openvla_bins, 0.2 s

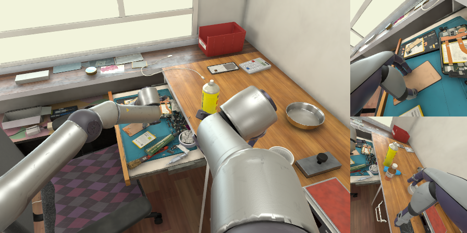R 162 80 655, -1 74 67, 47 -59 65, 106, tips 17 -11 136, 28 113 138, 5 114 138, -11 31 88. L -163 25 1173, 1 73 68, 68 49 -55, 51, tips 16 -17 137, 25 -83 138, 6 -85 138, -11 -27 74. Camera 825, -1 -74 -67

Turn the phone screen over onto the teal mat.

120 129 128 128 129 157 213 128 134 129 127 125 128 128 124 128 128 128 127 128 123 124 128 128 128 87 128 128 128 128 128 128 128 128 128 128 128 128
